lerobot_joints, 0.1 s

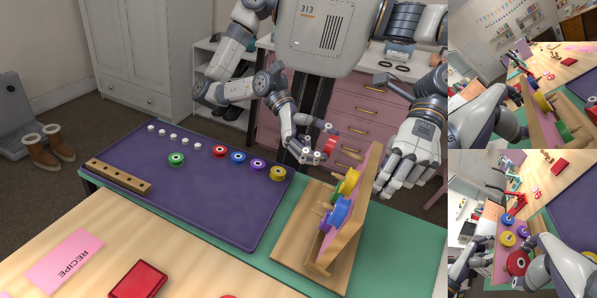R joints 30 16 -49 117 23 -54 125, 501 124 158, 9 99 -10, 87 -13 -48, 51, tips 15 12 125, 23 78 125, 6 78 125, -10 42 56, -22 42 51. L joints 110 63 -119 119 40 -43 81, 587 237 162, 28 -16 -95, -96 4 -29, 46, tips 15 -16 124, 24 -77 125, 7 -77 125, -10 -40 66, -21 -39 59. Torso joints 646. Base. Camera 1086 122 535, -73 -31 -60, -43 90 6
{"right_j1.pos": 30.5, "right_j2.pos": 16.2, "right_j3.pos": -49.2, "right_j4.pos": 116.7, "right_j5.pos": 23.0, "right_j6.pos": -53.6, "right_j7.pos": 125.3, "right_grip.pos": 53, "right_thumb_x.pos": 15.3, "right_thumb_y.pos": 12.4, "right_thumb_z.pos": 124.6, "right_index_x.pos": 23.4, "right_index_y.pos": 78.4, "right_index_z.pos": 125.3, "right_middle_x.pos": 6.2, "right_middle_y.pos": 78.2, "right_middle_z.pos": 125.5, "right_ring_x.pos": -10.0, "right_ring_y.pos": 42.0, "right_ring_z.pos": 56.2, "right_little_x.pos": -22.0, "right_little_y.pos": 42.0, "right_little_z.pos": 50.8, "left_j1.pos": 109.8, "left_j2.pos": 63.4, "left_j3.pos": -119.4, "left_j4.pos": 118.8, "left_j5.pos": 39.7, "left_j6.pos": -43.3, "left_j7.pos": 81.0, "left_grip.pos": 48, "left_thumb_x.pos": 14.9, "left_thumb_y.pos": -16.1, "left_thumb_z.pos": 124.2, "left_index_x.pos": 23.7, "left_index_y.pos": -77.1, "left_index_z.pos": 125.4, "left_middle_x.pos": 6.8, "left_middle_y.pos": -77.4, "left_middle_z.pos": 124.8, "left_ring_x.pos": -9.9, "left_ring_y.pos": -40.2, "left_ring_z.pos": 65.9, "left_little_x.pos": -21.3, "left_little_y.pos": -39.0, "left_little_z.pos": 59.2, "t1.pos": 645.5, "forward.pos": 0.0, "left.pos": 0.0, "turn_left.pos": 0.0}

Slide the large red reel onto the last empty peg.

{"right_j1.pos": 30.9, "right_j2.pos": 15.4, "right_j3.pos": -49.6, "right_j4.pos": 116.1, "right_j5.pos": 22.5, "right_j6.pos": -54.2, "right_j7.pos": 125.2, "right_grip.pos": 38, "right_thumb_x.pos": 16.1, "right_thumb_y.pos": 25.0, "right_thumb_z.pos": 123.5, "right_index_x.pos": 22.8, "right_index_y.pos": 72.3, "right_index_z.pos": 125.2, "right_middle_x.pos": 6.2, "right_middle_y.pos": 72.1, "right_middle_z.pos": 124.3, "right_ring_x.pos": -10.5, "right_ring_y.pos": 41.5, "right_ring_z.pos": 57.0, "right_little_x.pos": -21.4, "right_little_y.pos": 41.2, "right_little_z.pos": 51.1, "left_j1.pos": 109.8, "left_j2.pos": 63.4, "left_j3.pos": -119.4, "left_j4.pos": 118.7, "left_j5.pos": 39.8, "left_j6.pos": -43.3, "left_j7.pos": 81.0, "left_grip.pos": 48, "left_thumb_x.pos": 15.1, "left_thumb_y.pos": -15.4, "left_thumb_z.pos": 124.6, "left_index_x.pos": 23.9, "left_index_y.pos": -77.1, "left_index_z.pos": 125.3, "left_middle_x.pos": 6.9, "left_middle_y.pos": -77.3, "left_middle_z.pos": 124.8, "left_ring_x.pos": -9.9, "left_ring_y.pos": -39.8, "left_ring_z.pos": 66.2, "left_little_x.pos": -21.1, "left_little_y.pos": -39.1, "left_little_z.pos": 58.5, "t1.pos": 645.5, "forward.pos": 0.0, "left.pos": 0.2, "turn_left.pos": 0.0}
